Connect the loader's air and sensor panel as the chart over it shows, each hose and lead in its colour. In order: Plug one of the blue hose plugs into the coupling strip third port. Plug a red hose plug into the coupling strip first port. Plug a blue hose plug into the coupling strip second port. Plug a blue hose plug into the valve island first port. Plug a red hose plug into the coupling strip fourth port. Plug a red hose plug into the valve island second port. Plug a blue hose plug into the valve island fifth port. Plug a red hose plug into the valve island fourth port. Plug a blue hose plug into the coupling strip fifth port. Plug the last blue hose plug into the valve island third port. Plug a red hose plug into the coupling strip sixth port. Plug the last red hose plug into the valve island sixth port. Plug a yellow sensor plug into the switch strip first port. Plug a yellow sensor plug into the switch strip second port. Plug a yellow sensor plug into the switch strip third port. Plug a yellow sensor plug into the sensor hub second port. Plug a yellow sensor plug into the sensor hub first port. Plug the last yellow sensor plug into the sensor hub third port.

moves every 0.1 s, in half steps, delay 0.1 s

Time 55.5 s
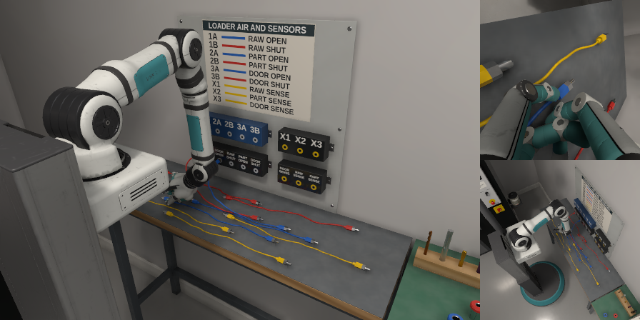C527 R425685540438568539534477591021t500486645i487504620m515522608r492512646l520507592e457541500

R494502499
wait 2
R500498498
hold
Rt500508500r505493499
hold
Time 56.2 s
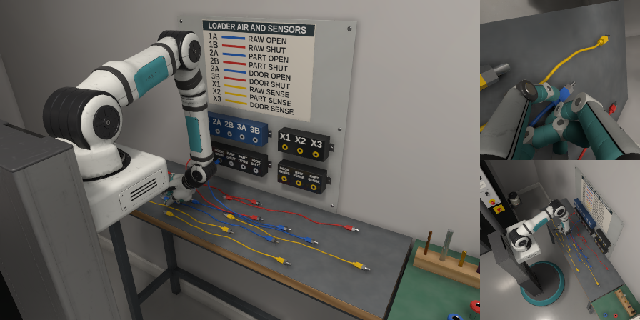C527 R424685540438568539533477592019t500487645i487504620m515522608r492511647l520507592e456542501

Rt500510499r505493499
Rt500510497r505492497
Rt500515492r506489494
Rt500515490r507485491
Rt500511492r506483490
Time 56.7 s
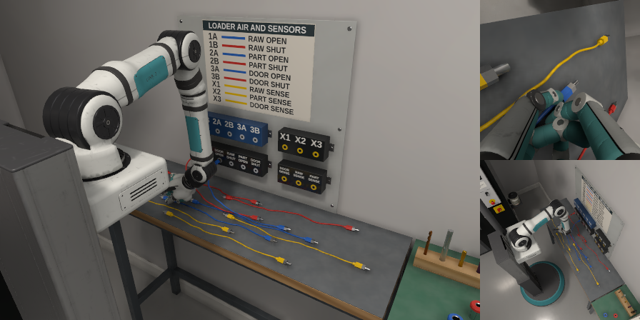C527 R424685540438568539533477592013t500494646i487504620m515522608r495510648l520507592e456542501

Rt500508494r505482490
Rt500505495r504481490
hold
hold
hold
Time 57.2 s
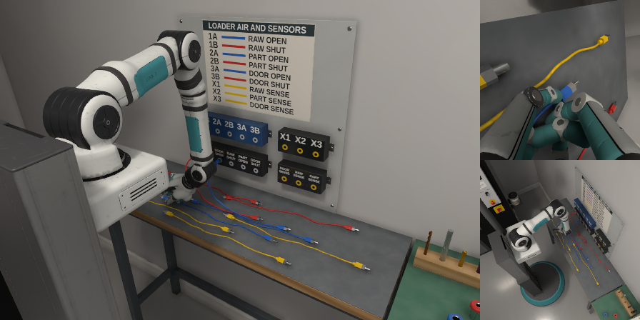C527 R424685540438568539533477592014t500491646i487504620m515522608r495507648l520507592e456542501

R500490498
R500480498500502500500
R504468499500508500500
R506458501500514498500
R509454505498522498500
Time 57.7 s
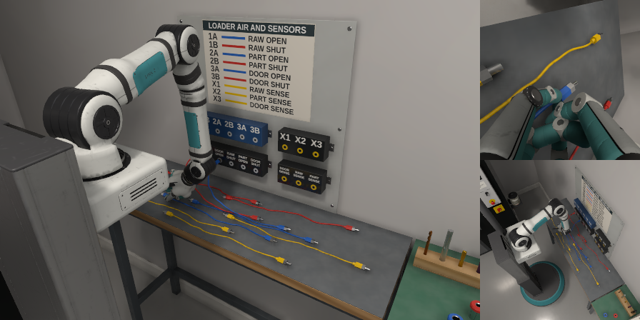C527 R425679541441569543538477589014t500490646i487504620m515522608r494506648l520507592e455535499

R513454508498530498500
R515456508498534498500
R515458508498534498500
R513458508496536497500
R515460508496536497500
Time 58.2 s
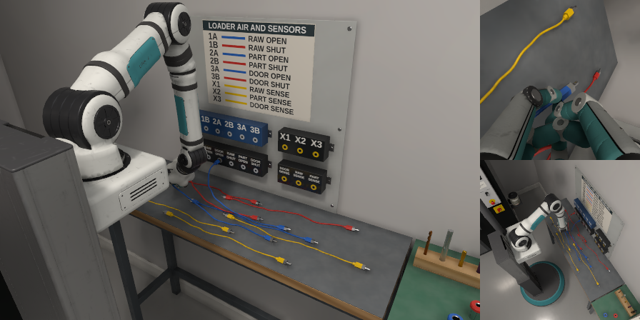C527 R429667544459571557564479574014t500490646i487504620m515522608r494506648l520507592e450521496

R515466508498536498500
R515470508498536498500
R515474508496534499500
R515476510496534499500
R515478510498536498500
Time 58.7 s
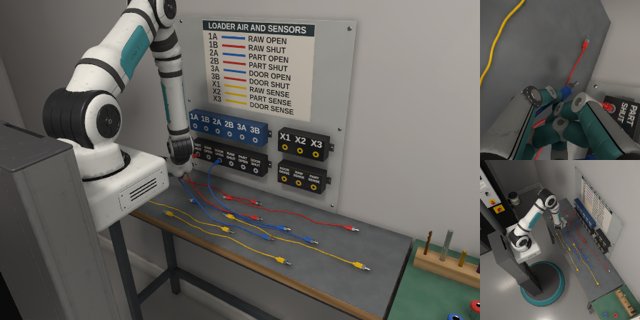C527 R434660548480574565585480549014t500490646i487504620m515522608r494506648l520507592e442512494

R515476510498536498500
R513478508496536499500
R515478510496536499500
R515480508496536499500
R515482510496536499500
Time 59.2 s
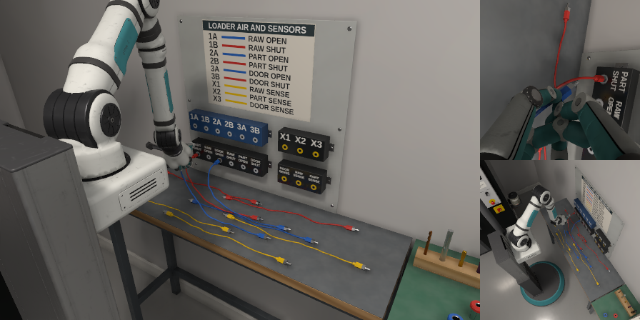C527 R439654551506576564597480515014t500490646i487504620m515522608r494506647l520507592e433506492

R515488510496536499500
R517494511496536499500
R517498511498536500500
R515500510498536502500
R515502510496536501500
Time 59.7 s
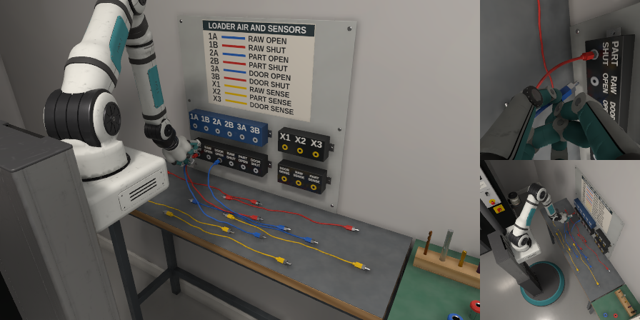C527 R444653555524578557597481485014t500490646i487504620m515522608r494506647l520507592e426506492

R516502513496534501500
R519504519498528500500
R523510524498520500500
R524516528500512500500
R526514532
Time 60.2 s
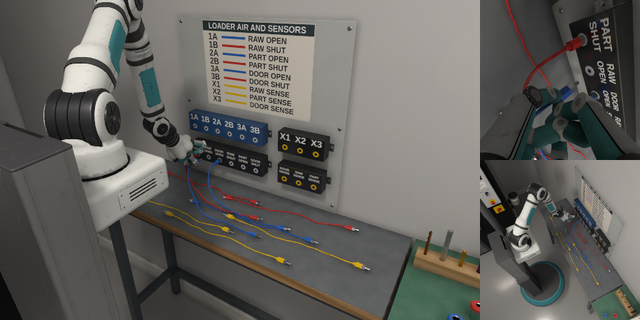C527 R449656561536580549591481464014t500490646i487504620m515522608r494506647l520507592e425510496

R521510523
R512506514500500500500
R505502505
hold
hold
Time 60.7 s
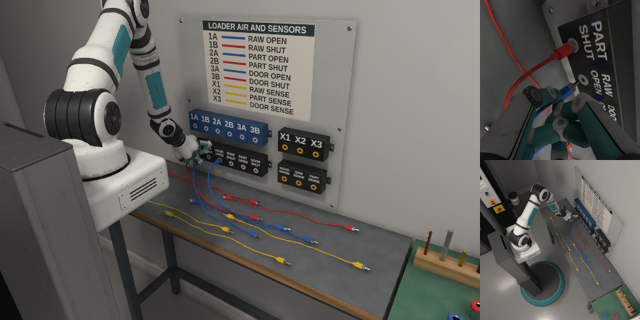C527 R452658565536580548591481463014t500490646i487504620m515522608r494506647l520507592e426513498

hold
hold
R501498496
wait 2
R507498497505494497500
R510498499509490495500
R508498501507494497500
R504498503502498498500
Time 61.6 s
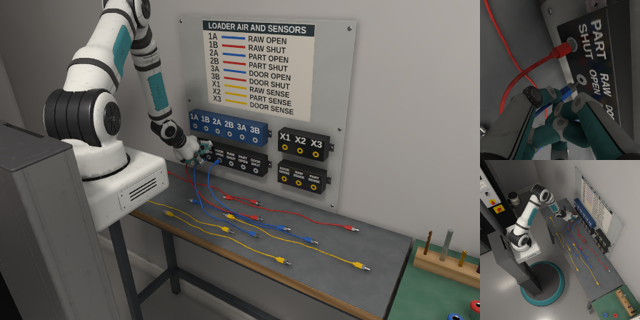C527 R454658566536577553592480466014t500490646i487504620m515522608r494506647l520507592e428514498

R504498503
R504496503
R504496503
hold
R502498498
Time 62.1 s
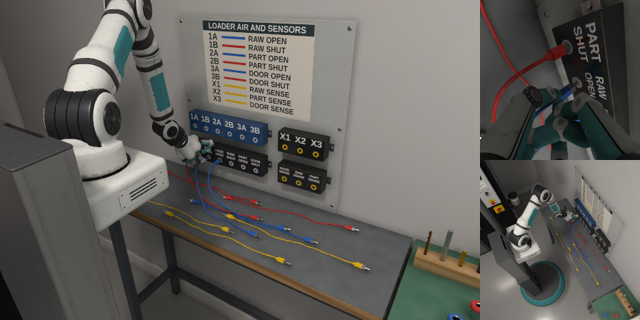C527 R454658567536577553592480467014t500490646i487504620m515522608r494506647l520507592e428514498

hold
hold
R507498507
R514496514
R517496519
R517496521
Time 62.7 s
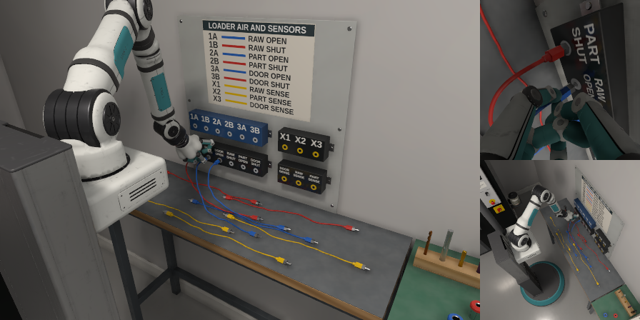C527 R456658569535577553592480467015t500489647i487504620m515522608r493505647l520507592e429515498

R517496521t500511495r506502497
R515496518t500518490r508506498
Rt500523485r511507497
R513496510t500522485r514502495
R510494503r516496492
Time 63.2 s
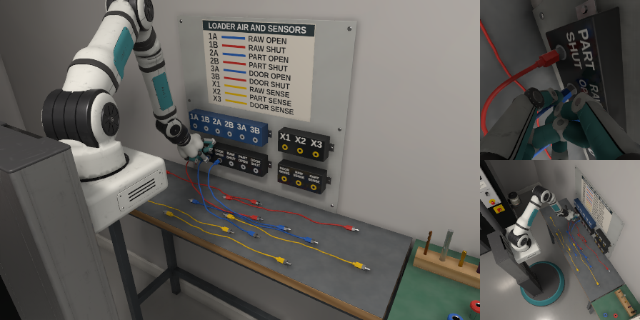C527 R456658570535578553593480468014t500495645i487504620m515522608r493511647l520507592e429516499

R507494497t500518487r515494494
R507494497
hold
R508494499
hold
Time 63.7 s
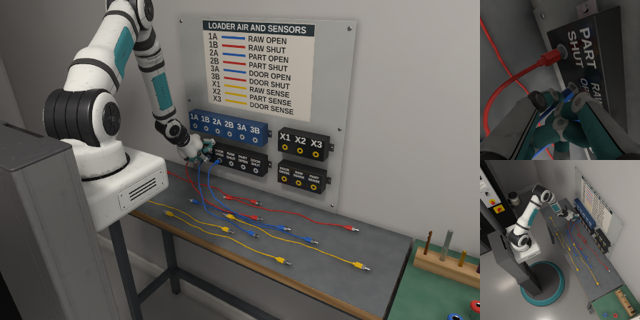C527 R456658570535577553592480467014t500495645i487504620m515522608r495512648l520507592e429515498

Rt500494503r494500499
Rt500485504r488502500
Rr486500500
Rt500485503r495500500
Rt500485502r504499499
Rt500499499r508499499
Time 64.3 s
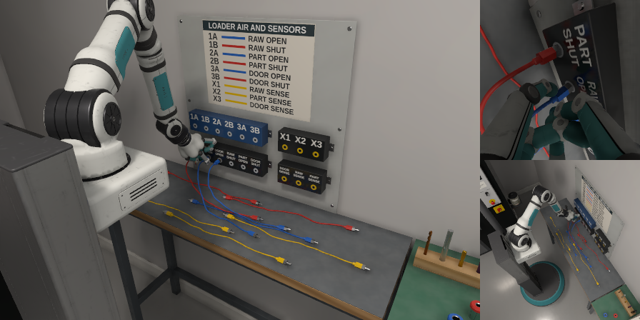C527 R457658570536577553592480467030t500477650i487504620m515522608r484512648l520507592e429515498

Rt500508496
Rt500512495
Rt500509495r501500500
Rt500507496
Rt500505496
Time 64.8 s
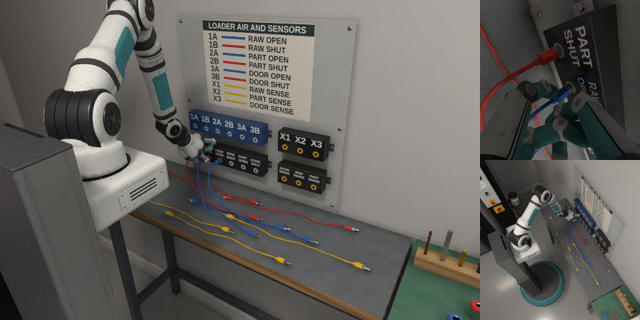C527 R457658570536577553592480467021t500485645i487504620m515522608r491511647l520507592e429515498

hold
hold
R497490492
R496482487
R498474475500506500500t500500501
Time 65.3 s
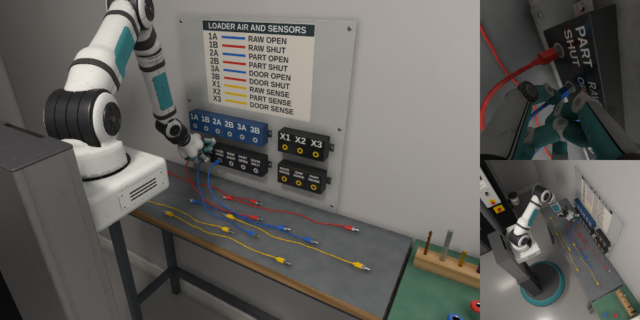C527 R456657569536577553592480467019t500489641i487504620m515522608r491511647l520507592e429513497

R501470466502512500500t500499501
R511474455502522498500t500499501
R520482446500530498500t500498502
R525488443500534498500
R527490443502536498500t500498502
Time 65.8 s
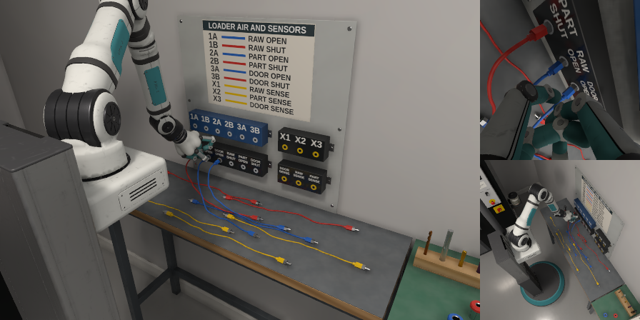C527 R459651558546576546584480450020t500488643i487504620m515522608r491511647l520507592e427507493

R527498441503536496500
R529504440501536496500
R529510440500538498500
R529516442501538496500
R529520442501536496500
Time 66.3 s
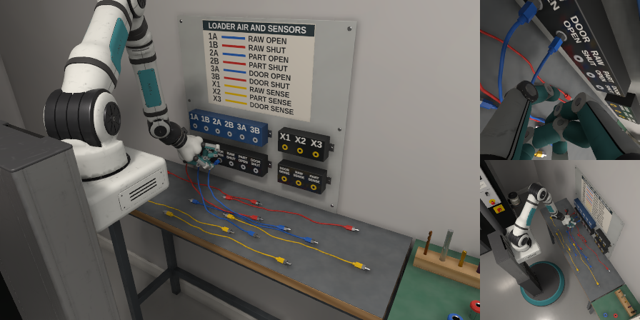C527 R467652542561574529561480424021t500486645i487504620m515522608r491511647l520507592e426509494

R529520444501536496500
R529520442501536496500
R529520444500536498500
R529522444500536498500
R529522442501536496500
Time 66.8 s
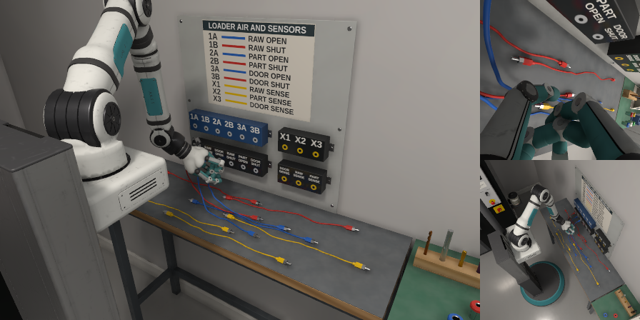C527 R476658526569572506531479407021t500486645i487504620m515522608r491511647l520507592e430514498

R529520442501536496500
R529520444500536498500
R531524442498538498500
R531528442498536498500
R529534444498536498500
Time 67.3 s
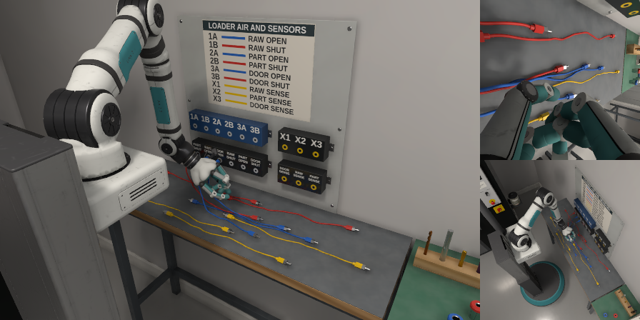C527 R484665510569570482496478403021t500486645i487504620m515522608r491511647l520507592e437522500

R529540444498536498500
R528542446498534498500
R525538451500530498500
R519528464500522498500
R512518475500514498500
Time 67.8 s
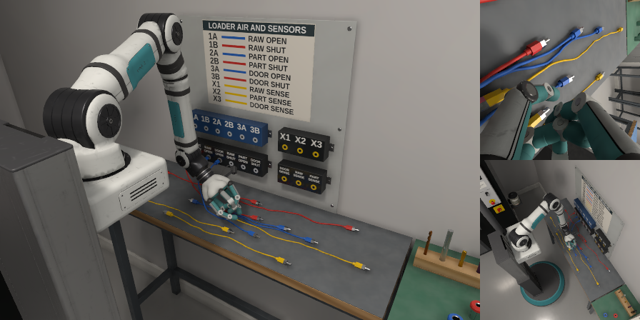C527 R491676495561569460466477409021t500486645i487504620m515522608r491511647l520507592e447533502

R506508487
R503500494500502500500
R500498498
hold
hold
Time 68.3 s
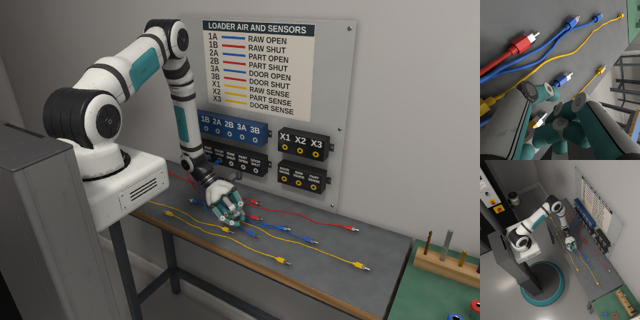C527 R492677493559568457462477410021t500486645i487504620m515522608r491511647l520507592e448535502

hold
R514510490500506500500
R525522483500510500500
R529528482500510500500
R524528485500508500500
R518520488500506500500
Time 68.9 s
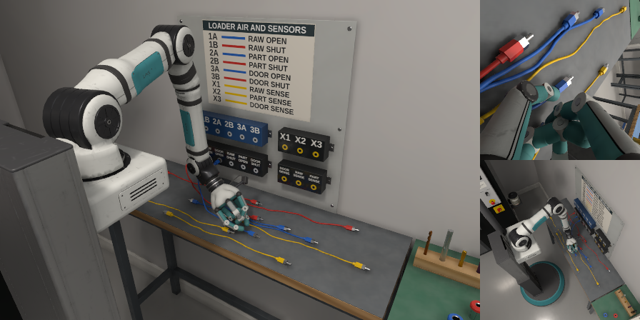C527 R497683490556568453456477413021t500486645i487504620m515522608r491511647l520507592e454541501

R510510489
R505504495
R501500496
hold
hold
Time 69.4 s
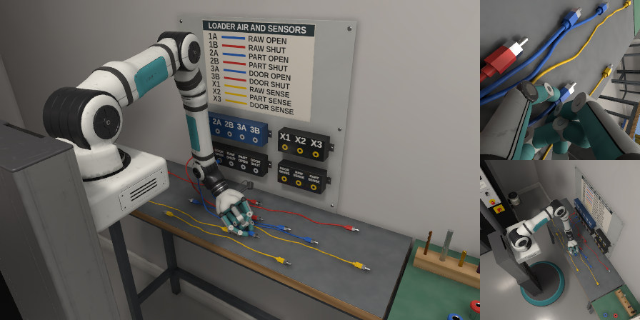C527 R499685489555568452454477414021t500486645i487504620m515522608r492512647l520507592e456542501

R502500498
hold
hold
hold
Rt500508500r504493499
hold
